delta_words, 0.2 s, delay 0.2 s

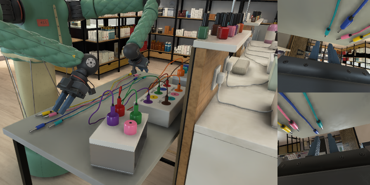R -278 366 678, -39 66 -64, 85 0 -53, 24. L 49 365 1229, 38 67 64, -86 0 51, 24. Camera 425, 2 39 92, 100 -4 0

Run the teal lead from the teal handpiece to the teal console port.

R left 4 down 14 away 2 tipnear 1 ccw 1 tipleft 1 L left 1 down 14 away 6 tipaway 2 cw 1 tipright 1
